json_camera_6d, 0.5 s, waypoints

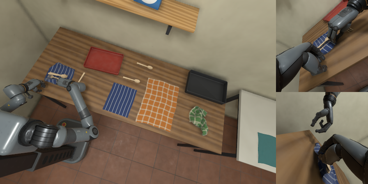R -631 -70 1131, -55 -9 83, -77 -32 -55, 0, tips 17 41 122, 24 54 123, 6 52 123, -14 43 56. L -747 -29 1062, -10 33 94, -28 89 -35, 19, tips 17 -29 123, 25 -65 124, 6 -64 125, -13 -41 66. Base. Camera 1146, 11 -33 -94
{"right": {"position": [-0.631, -0.070, 1.131], "rotation": [-0.316, 0.943, -0.108, -0.773, -0.322, -0.546], "gripper": 0.000, "thumb": [0.017, 0.041, 0.122], "index": [0.024, 0.054, 0.123], "middle": [0.006, 0.052, 0.123], "ring": [-0.014, 0.043, 0.056]}, "left": {"position": [-0.747, -0.029, 1.062], "rotation": [0.954, 0.300, -0.002, -0.282, 0.894, -0.348], "gripper": 0.019, "thumb": [0.017, -0.029, 0.123], "index": [0.025, -0.065, 0.124], "middle": [0.006, -0.064, 0.125], "ring": [-0.013, -0.041, 0.066]}, "base": [0.000, 0.000, 0.000]}

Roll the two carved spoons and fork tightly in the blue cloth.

{"right": {"position": [-0.631, -0.073, 1.130], "rotation": [-0.311, 0.937, -0.161, -0.771, -0.348, -0.533], "gripper": 0.000, "thumb": [0.018, 0.049, 0.118], "index": [0.024, 0.049, 0.121], "middle": [0.006, 0.049, 0.121], "ring": [-0.013, 0.043, 0.056]}, "left": {"position": [-0.743, -0.030, 1.066], "rotation": [0.956, 0.290, -0.036, -0.288, 0.914, -0.284], "gripper": 0.035, "thumb": [0.017, -0.021, 0.123], "index": [0.026, -0.073, 0.124], "middle": [0.006, -0.073, 0.125], "ring": [-0.013, -0.040, 0.066]}, "base": [0.000, 0.000, 0.000]}
